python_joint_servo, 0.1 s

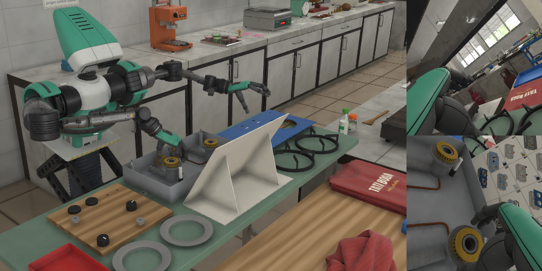R joints 112 33 -99 110 78 -52 34, 485 46 102, 0 0 -100, 64 77 0, 69, tips 15 5 125, 23 89 126, 6 89 125, -10 41 66, -21 40 59. L joints 120 101 -106 122 12 -49 78, 556 495 222, 64 30 -71, -64 -30 -71, 96, tips 15 12 123, 21 -106 124, 4 -106 125, -13 -107 122, -28 -104 102. Torso joints 189. Base. Camera 1590 -1054 872, -60 70 -40, 76 65 0
right.servo_j([1.949, 0.574, -1.720, 1.924, 1.353, -0.904, 0.593])
right.gripper.move(0.069)
right.move_thumb(0.015, 0.005, 0.125)
right.move_index(0.023, 0.089, 0.126)
right.move_middle(0.006, 0.089, 0.125)
right.move_ring(-0.010, 0.041, 0.066)
right.move_little(-0.021, 0.040, 0.059)
left.servo_j([2.093, 1.756, -1.852, 2.133, 0.215, -0.849, 1.362])
left.gripper.move(0.096)
left.move_thumb(0.015, 0.012, 0.123)
left.move_index(0.021, -0.106, 0.124)
left.move_middle(0.004, -0.106, 0.125)
left.move_ring(-0.013, -0.107, 0.122)
left.move_little(-0.028, -0.104, 0.102)
torso.move(0.189)
base.move(0.000, 0.000, 0.000)

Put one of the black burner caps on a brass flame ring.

right.servo_j([1.973, 0.582, -1.689, 1.923, 1.400, -0.936, 0.572])
right.gripper.move(0.070)
right.move_thumb(0.015, 0.006, 0.125)
right.move_ring(-0.010, 0.040, 0.066)
right.move_little(-0.021, 0.039, 0.059)
